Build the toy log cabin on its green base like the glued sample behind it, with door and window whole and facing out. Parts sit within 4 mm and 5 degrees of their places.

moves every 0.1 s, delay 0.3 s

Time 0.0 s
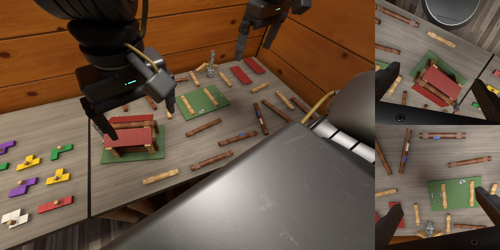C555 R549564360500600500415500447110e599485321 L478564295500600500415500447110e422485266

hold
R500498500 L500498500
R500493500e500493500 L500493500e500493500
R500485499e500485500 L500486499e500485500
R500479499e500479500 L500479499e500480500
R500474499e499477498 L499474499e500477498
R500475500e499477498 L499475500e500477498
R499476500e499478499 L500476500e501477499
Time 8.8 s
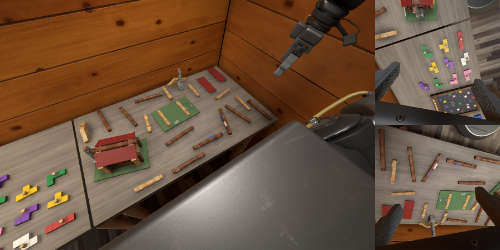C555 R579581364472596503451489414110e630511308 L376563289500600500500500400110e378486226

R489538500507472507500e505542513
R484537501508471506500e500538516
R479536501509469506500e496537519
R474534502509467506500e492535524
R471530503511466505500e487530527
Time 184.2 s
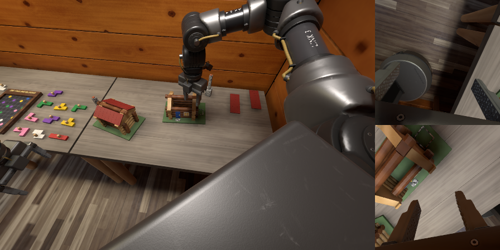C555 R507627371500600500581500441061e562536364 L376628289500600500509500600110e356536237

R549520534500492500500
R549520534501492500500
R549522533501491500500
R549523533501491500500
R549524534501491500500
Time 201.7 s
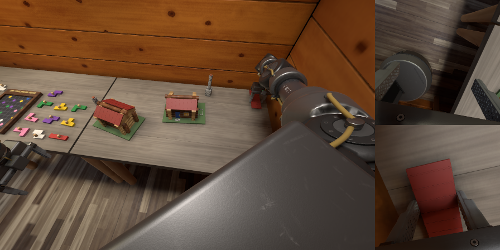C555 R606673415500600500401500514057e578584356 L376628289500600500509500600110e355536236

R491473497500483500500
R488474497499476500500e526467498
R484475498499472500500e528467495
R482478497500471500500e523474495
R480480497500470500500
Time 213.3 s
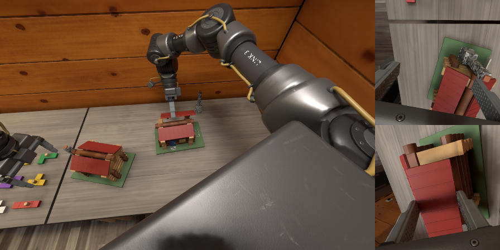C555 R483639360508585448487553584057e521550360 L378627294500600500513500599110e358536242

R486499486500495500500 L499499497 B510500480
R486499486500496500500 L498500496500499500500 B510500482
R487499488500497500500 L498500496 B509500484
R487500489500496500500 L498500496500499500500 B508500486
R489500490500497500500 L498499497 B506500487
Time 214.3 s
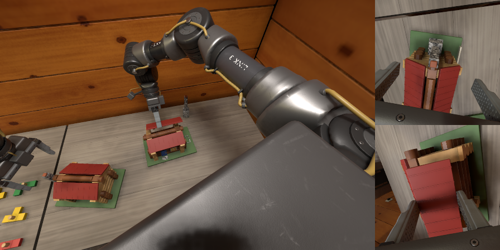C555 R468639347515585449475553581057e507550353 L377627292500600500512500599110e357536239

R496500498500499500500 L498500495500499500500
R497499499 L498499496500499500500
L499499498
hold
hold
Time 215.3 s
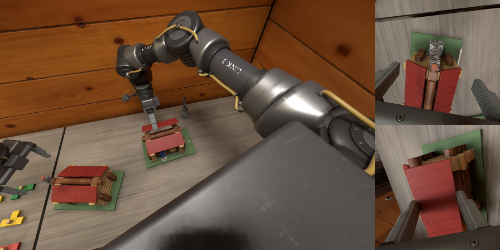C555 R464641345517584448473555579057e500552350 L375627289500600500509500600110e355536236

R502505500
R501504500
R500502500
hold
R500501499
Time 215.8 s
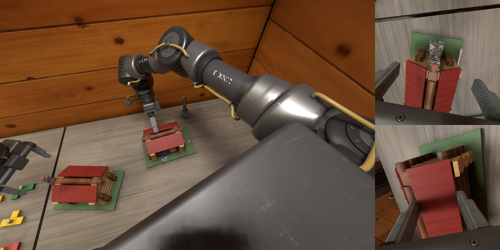C555 R464646345518582445474558577057e496557346 L375627289500600500509500600110e355536236

hold
hold
R500501499499500500512
hold
hold
hold
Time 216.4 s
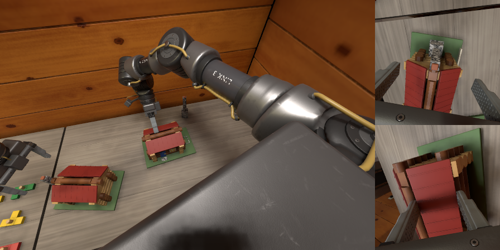C555 R464647345518582446474557578057e496557346 L375627289500600500509500600110e356536236

R500496502
R500490505
R505484513502501501500
R516482523506503501500
R527482533510505502500
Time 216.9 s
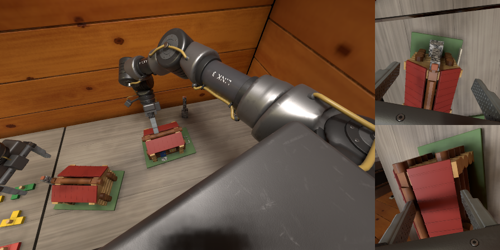C555 R464647345518581445474558577069e496558346 L375627289500600500509500600110e356536236

R532485538513507504500
R533486541516509505500
R532487542517509504500
R532488542517509503500
R532489540517509502500
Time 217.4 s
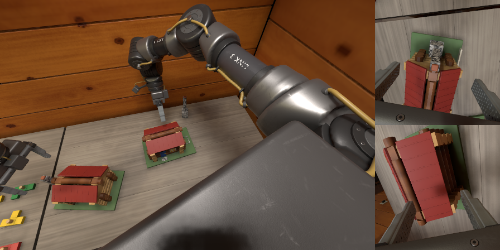C555 R474638358512589455478546586069e512548356 L376627289500600500509500600110e356536236

R530491538517509502500
R527493534517508501500
R520496526514507501500
R513498517509505501500
R507499509505502500500
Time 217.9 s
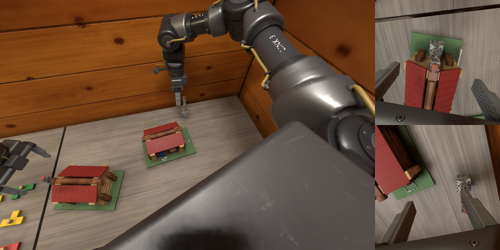C555 R490632380501599484492516598069e540539364 L376627289500600500509500600110e356536236

hold
hold
hold
hold
hold
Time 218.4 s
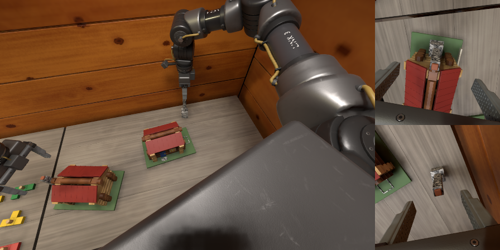C555 R497631389500600500499500600069e548537364 L375627289500600500509500600110e356536236

hold
hold
R501500500
R501500500
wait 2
R499511500500505500464
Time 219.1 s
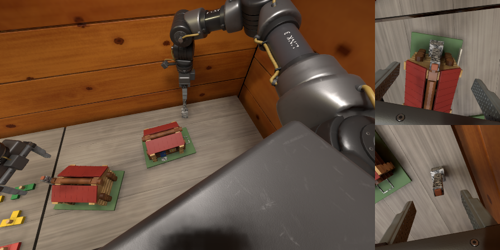C555 R497631389500600499499501600069e548537364 L376627289500600500509500600110e356536236

R498521500500508500500
R499525500500506500500
R500523500
R500517499
R500511500
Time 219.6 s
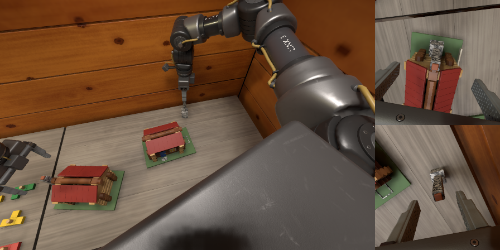C555 R497637389500600499506501600048e547540365 L375627289500600500509500600110e356536236

R500506500
hold
hold
hold
R501499500500500500477
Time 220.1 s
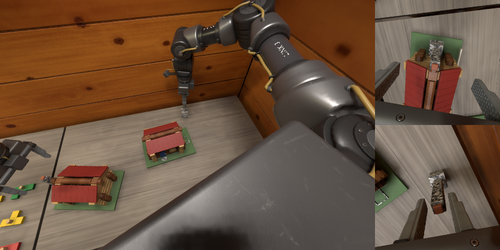C555 R497644389500600499506501600033e546546365 L375627289500600500509500600110e356536236

hold
R500500499
hold
hold
hold
R500500500
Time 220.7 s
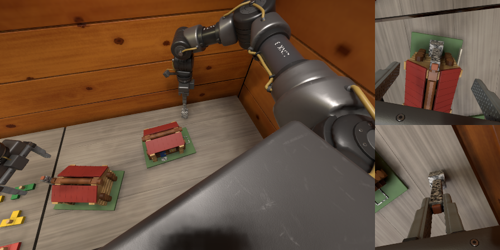C555 R497644388500600500506500600018e546546365 L375627289500600500509500600110e356536236

hold
R500497499
R501491498
R503487488500499500500
R504487471500496500500
R505489457500492500500
R506491450499488500500
R506494448499486500500
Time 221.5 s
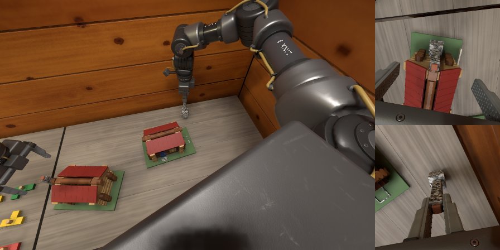C555 R497641386500600499506501600017e548544365 L376627289500600500509500600110e356536236

R505495449500486500500e504493499
R505496453500486500500e500493499
R504497459499486500500
R503498469499489500500
R502499480500493500500
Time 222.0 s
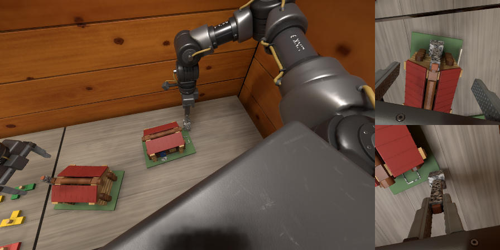C555 R500637361500600500485500599017e554540365 L375627289500600500509500600110e355536236

R501500489500496500500
hold
hold
hold
hold
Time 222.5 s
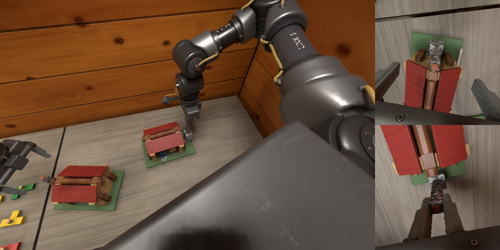C555 R501636347499600500468500595017e553539365 L375627289500600500509500600110e356536236

R494503497499500500500
R488506495
R489506496
R493505498500500501500
R497505499
R500506499
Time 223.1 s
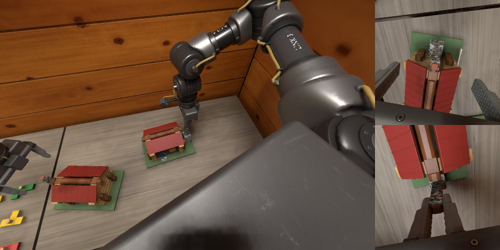C555 R499637346500600499468501595017e550540365 L375627289500600500509500600110e355536236

R501505500
R501504500
R500504500
R501505500
R501505500
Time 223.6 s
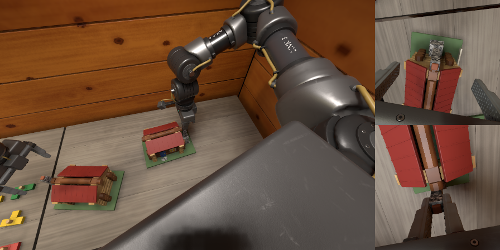C555 R497640345499600499468501595017e548542365 L375627289500600500509500600110e355536236

hold
hold
hold
R502498499
R502492498
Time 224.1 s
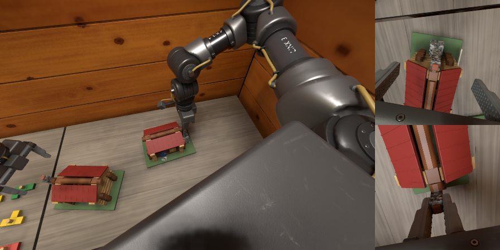C555 R497640345498600499468500595017e548542365 L375627289500600500509500600110e355536237

R500488499
R500488499
R500493499
hold
R500500500
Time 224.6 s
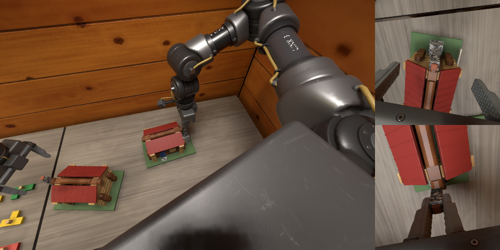C555 R497637345499600499468501595017e549540364 L375627289500600500509500600110e356536236

hold
R500500500
R500505501
R500510501
R500510501
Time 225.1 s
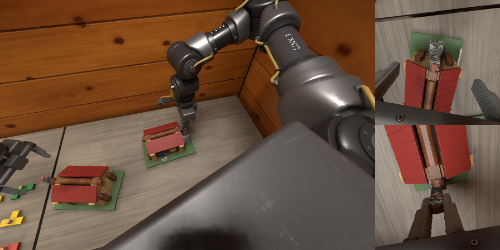C555 R497636345499600499468501595017e549539364 L375627289500600500509500600110e356536236

R500507501500499501500
R500505500
R500504500
R500504500
R500505500
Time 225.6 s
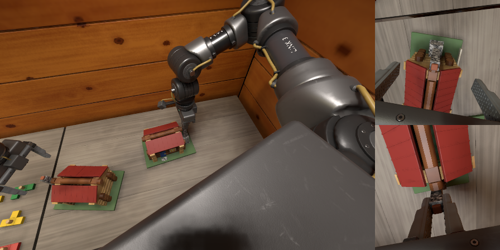C555 R497640345498600499467501594017e549542365 L376627289500600500509500600110e356536236

hold
hold
R501498499
R502491497e501490499
R501487498
R500489498
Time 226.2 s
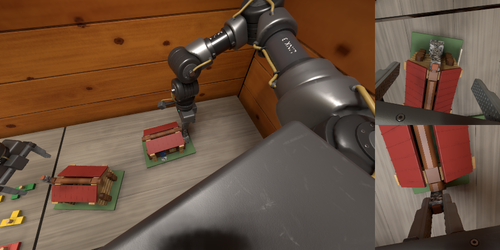C555 R497640345498600499467500594017e549543365 L375627289500600500509500600110e355536237

R500494499
R500498500
hold
hold
R505499502
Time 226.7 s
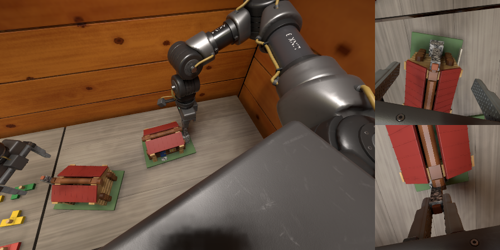C555 R497635345498600499467500594017e549539365 L375627289500600500509500600110e356536237

R510499504501501499500
R511500505
R509500505501500499500
R505500503
hold
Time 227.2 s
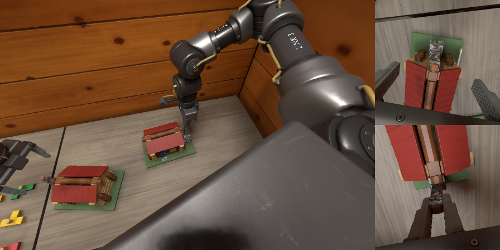C555 R499635345499600499468500595017e551539365 L376627289500600500509500600110e356536236

hold
R493502497
R487505495499500501500
R488507496499500502500
R493507498
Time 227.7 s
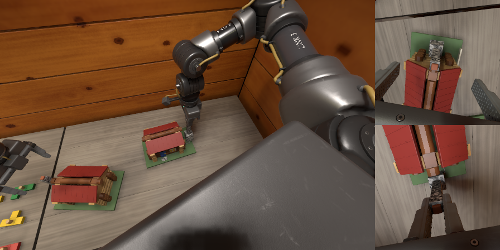C555 R502635347499600500468500595017e553539364 L376627289500600500509500600110e356536236

R497506499
R499505499
R500504500
R500504500
R500504500
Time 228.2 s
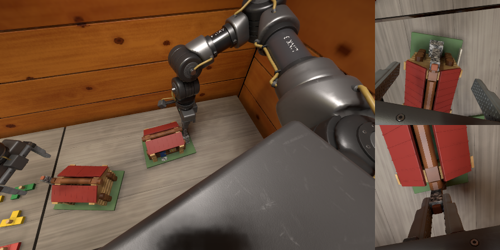C555 R497639345498600499468500595017e549541365 L376627289500600500509500600110e356536236

hold
R501505500
hold
hold
R501498499
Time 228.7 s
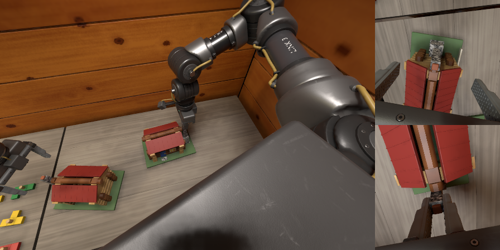C555 R497640345498600499468500595017e549542365 L375627289500600500509500600110e356536237

R502491498
R501487499
R500489498
R500494499
hold
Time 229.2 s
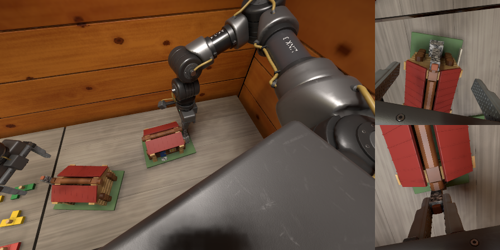C555 R497638345498600499468500595017e550541365 L376627289500600500509500600110e356536236

hold
R500500500
hold
R500502500
R499507502
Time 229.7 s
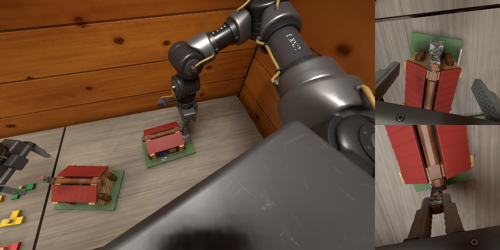C555 R498636345498600499468500595017e550539365 L375627289500600500509500600110e356536236

R499510502499499500500
R499508501
R500506500500500500500
R500505500e497500500
R500504499
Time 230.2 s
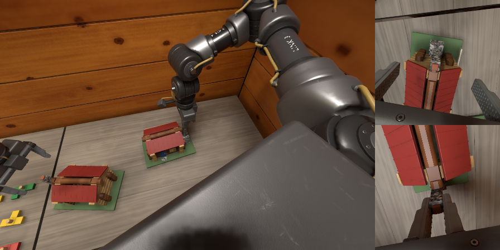C555 R497638345498600499467500594017e550541365 L375627289500600500509500600110e356536236

R500503500
R500504500
hold
hold
hold
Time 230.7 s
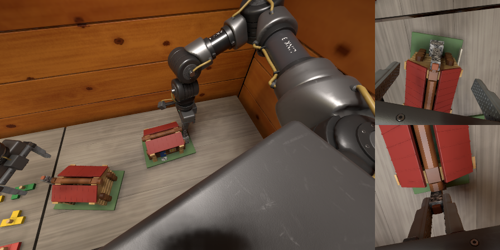C555 R497640345498600499467500594017e548542365 L375627289500600500509500600110e355536237

R501497498
R501491498
R501488499
R501489499
hold
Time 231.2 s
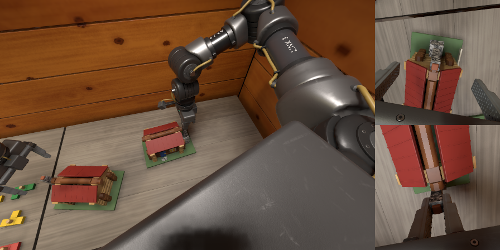C555 R497639345498600499467500594017e549542365 L375627289500600500509500600110e356536236

hold
R500500500
hold
R500500500
R499504502
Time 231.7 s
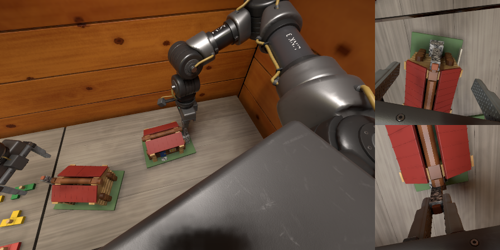C555 R497636345498600499467500594017e550539365 L375627289500600500509500600110e356536236

R497508504
R498509503
R499507501
R500505500
R500504499
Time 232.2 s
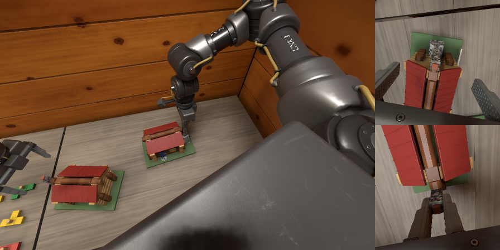C555 R497638346498600499467501594017e549540365 L375627289500600500509500600110e355536236

R501503499
R501502500
hold
R500501500
hold
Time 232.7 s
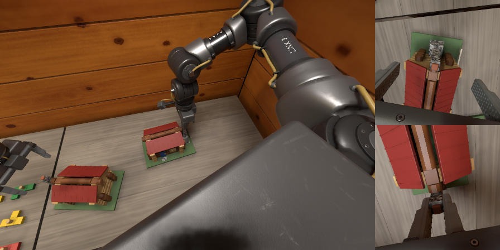C555 R497640346498600499467500594017e549543365 L375627289500600500509500600110e356536236

hold
R500500500500500500512
hold
hold
hold
R500498500
